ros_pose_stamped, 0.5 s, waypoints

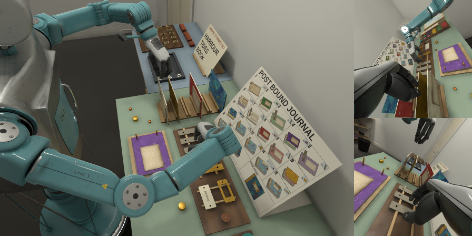R 576 -142 68, -15 13 -98, 20 97 10, 32, tips 15 23 124, 21 70 126, 4 70 125. L 493 111 208, 0 0 -100, -57 82 0, 6, tips 15 -36 125, 21 -57 125, 4 -57 125. Base. Camera 368 -622 781, 17 65 -74, 97 -25 1
right_pose: {position: {x: 0.5756, y: -0.1423, z: 0.0684}, orientation: {x: -0.097, y: -0.990, z: -0.058, w: 0.079}}
right_gripper: {position: 0.0321}
right_thumb: {thumb_x: 0.0149, thumb_y: 0.0233, thumb_z: 0.1243}
right_index: {index_x: 0.0212, index_y: 0.0703, index_z: 0.1255}
right_middle: {middle_x: 0.0040, middle_y: 0.0704, middle_z: 0.1252}
left_pose: {position: {x: 0.4927, y: 0.1109, z: 0.2078}, orientation: {x: -0.296, y: 0.955, z: -0.001, w: 0.001}}
left_gripper: {position: 0.0059}
left_thumb: {thumb_x: 0.0149, thumb_y: -0.0362, thumb_z: 0.1245}
left_index: {index_x: 0.0210, index_y: -0.0567, index_z: 0.1250}
left_middle: {middle_x: 0.0042, middle_y: -0.0574, middle_z: 0.1251}
base: {forward: 0.0000, left: 0.0000, turn_left: 0.000}

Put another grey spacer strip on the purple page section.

right_pose: {position: {x: 0.5870, y: -0.1391, z: 0.0604}, orientation: {x: -0.002, y: -1.000, z: 0.001, w: -0.001}}
right_gripper: {position: 0.0322}
right_thumb: {thumb_x: 0.0150, thumb_y: 0.0232, thumb_z: 0.1244}
right_index: {index_x: 0.0212, index_y: 0.0705, index_z: 0.1255}
left_pose: {position: {x: 0.4925, y: 0.1108, z: 0.2079}, orientation: {x: -0.296, y: 0.955, z: -0.001, w: 0.001}}
left_gripper: {position: 0.0060}
left_thumb: {thumb_x: 0.0147, thumb_y: -0.0362, thumb_z: 0.1250}
left_index: {index_x: 0.0215, index_y: -0.0570, index_z: 0.1247}
left_middle: {middle_x: 0.0042, middle_y: -0.0575, middle_z: 0.1248}
base: {forward: 0.0000, left: 0.0001, turn_left: 0.000}
